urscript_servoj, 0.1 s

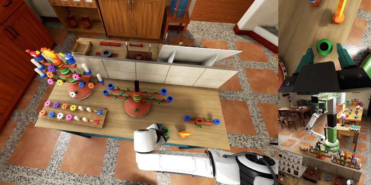R joints 30 46 -137 107 15 -103 152, 639 125 48, 41 -41 -82, -71 -71 0, 62. Torso joints 600. Base. Head 20 63. Camera 502 217 720, 43 16 -89, 35 -94 0
servoj([0.5293, 0.8114, -2.3946, 1.8709, 0.2600, -1.8043, 2.6608])
rq_move(86)
set_torso([0.600])
set_base([0.000, 0.000, 0.0000])
set_head([0.3523, 1.0998])

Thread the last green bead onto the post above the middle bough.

servoj([0.5696, 0.7816, -2.3995, 1.8107, 0.2167, -1.7543, 2.6142])
